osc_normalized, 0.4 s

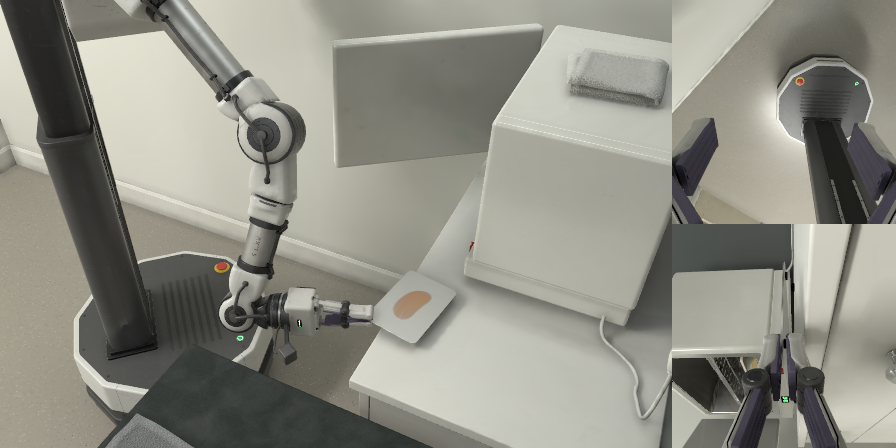R 354 -676 817, 91 -41 3, 2 -1 -100, 4. L 448 247 1086, 0 0 -100, 0 -100 0, 96. Camera 92 -1403 1642, 22 75 -63, 95 -30 -2

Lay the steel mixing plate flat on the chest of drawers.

[-0.003, 0.001, -0.062, 0.005, 0.003, -0.013, 0.55, -0.003, 0.001, 0.001, 0.000, 0.000, 0.001, -1.00]
